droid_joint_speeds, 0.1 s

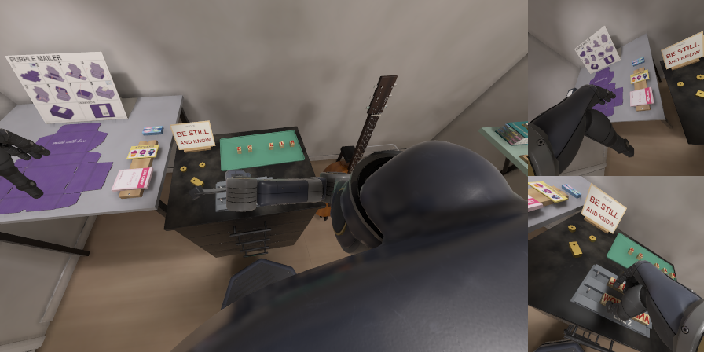R joints 42 38 -97 123 2 -104 88, 391 -85 901, 6 14 -99, 92 -39 0, 17, tips 15 25 124, 15 70 126, 6 44 72, -10 40 65, -22 40 58. L joints 55 84 -54 101 66 -97 35, 511 264 1141, 0 0 -100, -100 0 0, 96, tips 15 12 123, 21 -106 124, 4 -106 125, -13 -107 122, -28 -104 102. Torso joints 596. Base. Head -31 57. Camera 93 -35 1443, 47 -28 -84, -51 -86 0

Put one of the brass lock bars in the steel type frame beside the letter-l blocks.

[-0.05, 0.01, 0.07, 0.01, 0.03, -0.04, -0.02, 0.81, 0.000, 0.000, 0.000, 0.000, 0.000, 0.000, 0.000, 0.001, 0.009, 0.000, 0.000, 0.000, 0.000, 0.000, 0.000, 0.00, 0.00, 0.00, 0.00, 0.00, 0.00, 0.00, 0.00, 0.000, 0.000, 0.000, 0.000, 0.000, 0.000, 0.000, 0.000, 0.000, 0.000, 0.000, 0.000, 0.000, 0.000, 0.000, 0.000, 0.000, 0.000, 0.00, 0.00, 0.00]
